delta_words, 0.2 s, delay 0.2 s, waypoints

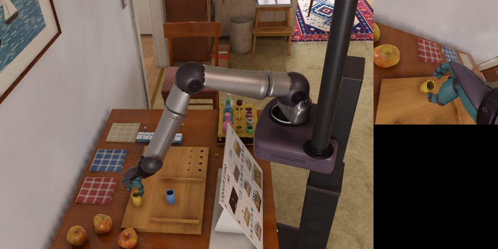R -279 1108 1036, 0 100 0, -76 0 66, 49, tips 15 15 124, 23 78 125, 6 79 125, -10 40 66, -21 39 59. Base. Camera 1200, -4 61 79, 100 7 0

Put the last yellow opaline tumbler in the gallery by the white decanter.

R down 14 close 20t500511500i500489500m500488500r500500500l500500500 B500500500
